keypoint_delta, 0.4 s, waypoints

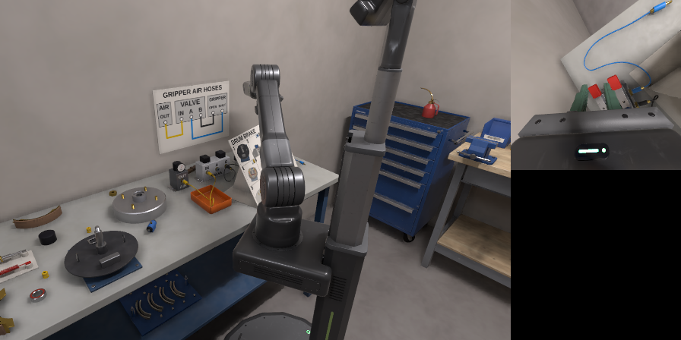R 67 518 1585, 7 95 30, 31 27 -91, 30. Base. Camera 1568, 2 45 89, 100 -4 0

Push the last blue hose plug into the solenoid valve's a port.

R560488516456509472504499504 B500500500
